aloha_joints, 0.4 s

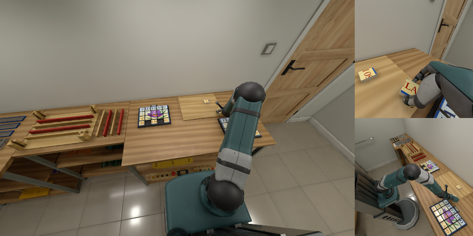R joints 29 54 99 -20 46, 652 -290 41, 48 23 -85, 43 -90 0, 25, tips 15 20 124, 14 74 125, 7 45 63. Torso joints 650. Base. Head -8 51. Camera 15 162 796, 62 -9 -78, -14 -99 0
[0.507, 0.934, 1.720, -0.342, 0.809, 0.26, 0.015, 0.020, 0.124, 0.014, 0.074, 0.125, 0.007, 0.045, 0.063, 0.650, 0.000, 0.000, 0.000, -0.141, 0.891]

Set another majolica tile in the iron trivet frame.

[0.371, 0.823, 1.895, -0.408, 0.740, 0.10, 0.014, 0.031, 0.122, 0.016, 0.062, 0.123, 0.007, 0.045, 0.062, 0.650, 0.000, 0.000, 0.000, -0.141, 0.890]
